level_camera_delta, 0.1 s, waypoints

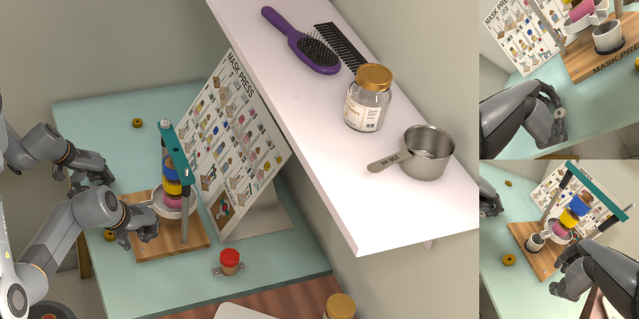R -137 1268 1076, 0 100 0, 72 0 69, 29, tips 16 24 123, 26 70 125, 6 69 124, -13 40 67. L -270 1361 1315, 0 100 0, -87 0 -49, 8, tips 17 -28 107, 25 -62 109, 6 -44 71, -13 -40 63. Base. Camera 1350, 5 68 73, 100 -8 0

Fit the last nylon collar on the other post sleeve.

R500500500500498500501t500501500i500500500m500500500r500501500 L507467494500501500492t501498499i500504499m500500495r500499495 B500500500
